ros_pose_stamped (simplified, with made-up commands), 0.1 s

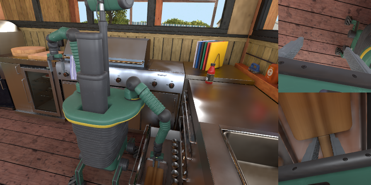R 49 -418 17, 0 0 -100, -2 100 0, 30. L 136 499 769, 0 0 -100, 0 -100 0, 110. Base. Camera -933 -470 1154, 89 21 -41, 24 -97 3
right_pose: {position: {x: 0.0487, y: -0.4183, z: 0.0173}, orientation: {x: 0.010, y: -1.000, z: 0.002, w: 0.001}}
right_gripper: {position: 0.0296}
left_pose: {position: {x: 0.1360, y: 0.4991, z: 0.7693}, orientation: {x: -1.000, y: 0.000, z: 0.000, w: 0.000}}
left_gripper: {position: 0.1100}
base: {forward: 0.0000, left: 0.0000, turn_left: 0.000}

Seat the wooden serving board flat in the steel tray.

right_pose: {position: {x: 0.0487, y: -0.4183, z: 0.0152}, orientation: {x: 0.010, y: -1.000, z: 0.002, w: 0.001}}
right_gripper: {position: 0.0476}
left_pose: {position: {x: 0.1361, y: 0.4988, z: 0.7695}, orientation: {x: -1.000, y: 0.000, z: 0.001, w: 0.000}}
